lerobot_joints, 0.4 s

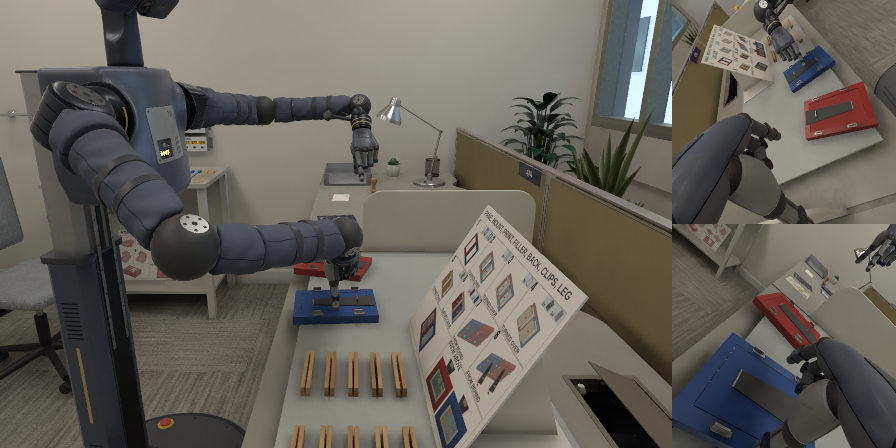R joints 55 31 -77 84 104 -52 -64, 483 -11 88, -2 20 -98, -14 97 20, 68, tips 15 -10 124, 16 103 124, 6 43 75, -10 40 66, -21 39 60. L joints 71 71 -68 74 119 -85 -78, 506 441 263, 0 0 -100, -21 98 0, 70, tips 15 11 123, 15 -103 124, 6 -44 74, -10 -40 66, -21 -39 59. Torso joints 727. Base. Camera 600 -990 541, -11 95 -29, 99 11 -1
{"right_j1.pos": 55.4, "right_j2.pos": 30.8, "right_j3.pos": -76.9, "right_j4.pos": 84.0, "right_j5.pos": 104.0, "right_j6.pos": -52.3, "right_j7.pos": -64.3, "right_grip.pos": 71, "right_thumb_x.pos": 15.1, "right_thumb_y.pos": -9.7, "right_thumb_z.pos": 123.6, "right_index_x.pos": 15.6, "right_index_y.pos": 103.5, "right_index_z.pos": 124.4, "right_middle_x.pos": 6.1, "right_middle_y.pos": 43.1, "right_middle_z.pos": 74.5, "right_ring_x.pos": -9.9, "right_ring_y.pos": 40.1, "right_ring_z.pos": 66.3, "right_little_x.pos": -21.2, "right_little_y.pos": 38.9, "right_little_z.pos": 59.6, "left_j1.pos": 71.5, "left_j2.pos": 71.4, "left_j3.pos": -67.7, "left_j4.pos": 73.6, "left_j5.pos": 119.2, "left_j6.pos": -84.6, "left_j7.pos": -77.8, "left_grip.pos": 72, "left_thumb_x.pos": 14.9, "left_thumb_y.pos": 11.0, "left_thumb_z.pos": 123.4, "left_index_x.pos": 15.2, "left_index_y.pos": -103.4, "left_index_z.pos": 124.5, "left_middle_x.pos": 6.0, "left_middle_y.pos": -43.7, "left_middle_z.pos": 74.4, "left_ring_x.pos": -9.9, "left_ring_y.pos": -40.0, "left_ring_z.pos": 66.0, "left_little_x.pos": -21.5, "left_little_y.pos": -39.1, "left_little_z.pos": 59.4, "t1.pos": 726.6, "forward.pos": 0.0, "left.pos": 0.0, "turn_left.pos": 0.0}

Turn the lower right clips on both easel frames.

{"right_j1.pos": 57.7, "right_j2.pos": 28.6, "right_j3.pos": -79.3, "right_j4.pos": 82.5, "right_j5.pos": 102.8, "right_j6.pos": -51.5, "right_j7.pos": -61.6, "right_grip.pos": 60, "right_thumb_x.pos": 15.1, "right_thumb_y.pos": -3.7, "right_thumb_z.pos": 125.0, "right_index_x.pos": 15.2, "right_index_y.pos": 98.8, "right_index_z.pos": 125.7, "right_middle_x.pos": 6.0, "right_middle_y.pos": 42.8, "right_middle_z.pos": 74.7, "right_ring_x.pos": -9.9, "right_ring_y.pos": 40.1, "right_ring_z.pos": 66.3, "right_little_x.pos": -21.4, "right_little_y.pos": 39.4, "right_little_z.pos": 59.2, "left_j1.pos": 68.4, "left_j2.pos": 74.7, "left_j3.pos": -68.3, "left_j4.pos": 82.2, "left_j5.pos": 116.1, "left_j6.pos": -69.7, "left_j7.pos": -60.6, "left_grip.pos": 60, "left_thumb_x.pos": 15.0, "left_thumb_y.pos": 4.6, "left_thumb_z.pos": 125.2, "left_index_x.pos": 15.2, "left_index_y.pos": -97.5, "left_index_z.pos": 126.1, "left_middle_x.pos": 6.0, "left_middle_y.pos": -43.7, "left_middle_z.pos": 73.8, "left_ring_x.pos": -9.9, "left_ring_y.pos": -40.1, "left_ring_z.pos": 66.2, "left_little_x.pos": -21.3, "left_little_y.pos": -39.1, "left_little_z.pos": 59.4, "t1.pos": 726.8, "forward.pos": 0.0, "left.pos": 0.0, "turn_left.pos": 0.0}
